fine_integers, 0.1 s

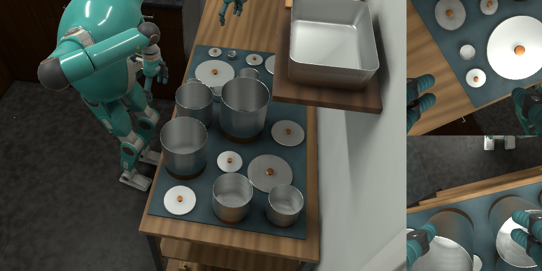R 353 -258 1116, 0 0 -100, 0 100 0, 82, tips 0 -50 146, 12 49 147, -12 49 147. L 450 290 1084, 0 0 -100, -33 -94 0, 85, tips 0 51 145, 12 -51 146, -12 -51 146. Base. Camera 844 -1069 2051, -22 57 -79, 93 36 0
35257,-25759,111571,12,31386,-61,8227,0,-5031,14553,1152,4906,14685,-1151,4907,14685,44979,28999,108389,30946,-5218,9,8472,0,5060,14542,1151,-5122,14648,-1152,-5122,14648,0,0,0

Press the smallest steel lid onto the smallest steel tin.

35271,-25776,111559,11,31389,-59,8276,0,-5092,14565,1152,4944,14683,-1152,4945,14683,46139,28318,107189,30772,-6161,7,6741,0,4292,14530,1152,-3922,14648,-1151,-3922,14648,-4,-15,0
